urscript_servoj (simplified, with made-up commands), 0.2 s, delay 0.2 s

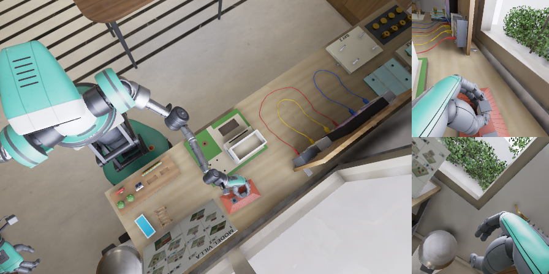R joints 60 115 -38 127 93 -49 26, 437 -401 273, 19 -1 -98, 98 0 19, 32, tips 15 23 124, 23 70 125, 7 71 125, -10 40 66, -22 39 59. L joints 52 32 -29 64 -3 -63 118, 731 428 53, 70 -6 -71, -8 -100 0, 14, tips 15 -31 124, 24 -60 125, 6 -61 125, -10 -40 58, -22 -41 53. Torso joints 231. Base. Camera 639 253 1261, -21 15 -97, 58 82 1
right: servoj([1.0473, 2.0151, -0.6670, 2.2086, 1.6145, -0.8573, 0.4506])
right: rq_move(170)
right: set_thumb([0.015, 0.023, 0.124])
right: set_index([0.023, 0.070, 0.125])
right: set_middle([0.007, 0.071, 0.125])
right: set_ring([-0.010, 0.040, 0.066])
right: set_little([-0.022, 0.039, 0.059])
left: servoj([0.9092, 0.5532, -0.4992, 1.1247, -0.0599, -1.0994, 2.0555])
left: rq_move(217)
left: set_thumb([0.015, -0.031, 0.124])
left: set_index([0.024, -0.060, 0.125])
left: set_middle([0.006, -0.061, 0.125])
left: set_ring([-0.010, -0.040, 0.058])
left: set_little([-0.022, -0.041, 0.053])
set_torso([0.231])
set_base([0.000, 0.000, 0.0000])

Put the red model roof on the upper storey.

right: servoj([1.0488, 2.0166, -0.6669, 2.2095, 1.6161, -0.8575, 0.4501])
right: set_middle([0.007, 0.070, 0.125])
left: servoj([0.9413, 0.6371, -0.4654, 1.2485, 0.0420, -1.2103, 1.9787])
left: rq_move(254)
left: set_thumb([0.017, -0.055, 0.115])
left: set_index([0.022, -0.048, 0.121])
left: set_middle([0.005, -0.048, 0.119])
left: set_ring([-0.010, -0.041, 0.057])
left: set_little([-0.022, -0.042, 0.051])
set_base([0.000, 0.000, 0.0002])
